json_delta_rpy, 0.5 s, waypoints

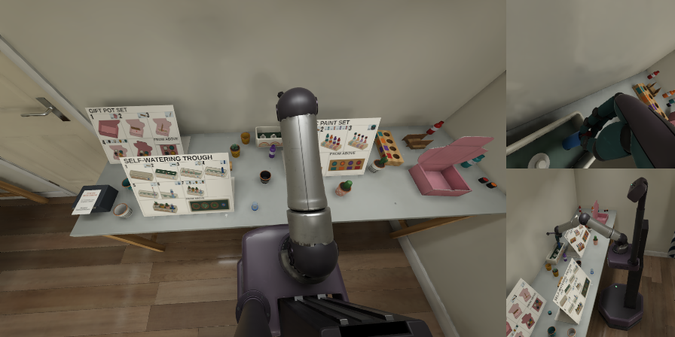R 720 -150 929, 2 0 -100, 50 -87 1, 1, tips 15 37 125, 24 53 126, 6 54 125, -10 42 58, -21 40 53. Base. Camera 13 149 1589, 54 -4 -84, -6 -100 0

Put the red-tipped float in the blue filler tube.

{"arm": {"position": {"x": 0.0, "y": 0.1, "z": 0.2}, "grip": 0.09, "thumb": {"thumb_x": 0.3, "thumb_y": -4.7, "thumb_z": 0.2}, "index": {"index_x": 0.1, "index_y": 4.9, "index_z": 0.3}, "middle": {"middle_x": 0.0, "middle_y": 4.3, "middle_z": 0.2}, "ring": {"ring_x": -0.1, "ring_y": -0.3, "ring_z": 0.2}, "little": {"little_x": 0.3, "little_y": 0.0, "little_z": 0.0}}, "base": {"forward": -0.1, "left": 0.2, "turn_left": 0.0}}
